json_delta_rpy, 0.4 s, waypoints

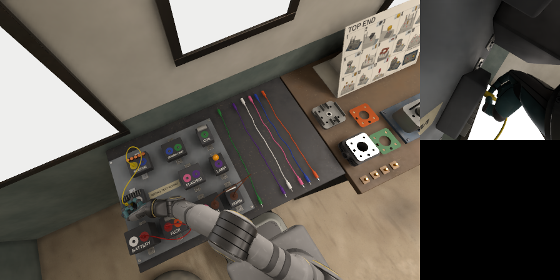R 520 422 57, 85 42 -32, -43 90 5, 0, tips 12 31 90, 15 48 92, 6 38 53. Base. Camera 282 130 901, 35 -11 -93, -45 -89 -6

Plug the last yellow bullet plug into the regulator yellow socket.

{"arm": {"position": {"x": -3.8, "y": 1.3, "z": 4.6}, "rotation": {"roll": -0.4, "pitch": 0.1, "yaw": 0.0}, "grip": 0.04, "thumb": {"thumb_x": -0.3, "thumb_y": -3.0, "thumb_z": -0.5}, "index": {"index_x": -0.1, "index_y": 2.9, "index_z": -0.4}, "middle": {"middle_x": 0.0, "middle_y": 0.0, "middle_z": -0.1}}, "base": {"forward": 0.0, "left": -0.1, "turn_left": 0.0}}
